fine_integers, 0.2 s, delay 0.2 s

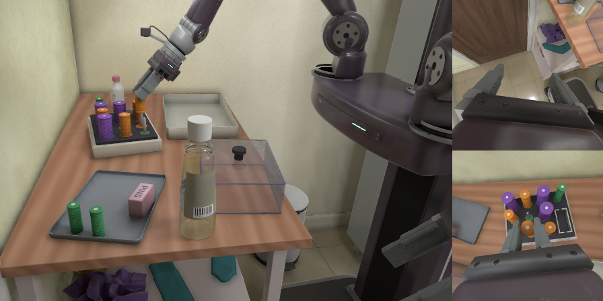R 557 -328 143, 66 9 -74, 14 -99 0, 27. L 294 402 131, 63 -27 -73, -50 -86 -11, 94. Camera 591 657 440, -25 -87 -43, -97 25 5
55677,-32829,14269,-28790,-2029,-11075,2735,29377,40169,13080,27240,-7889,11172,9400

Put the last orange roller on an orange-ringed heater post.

55751,-32873,10742,-28792,-2028,-11072,2240,29350,40157,13093,27239,-7894,11189,9400
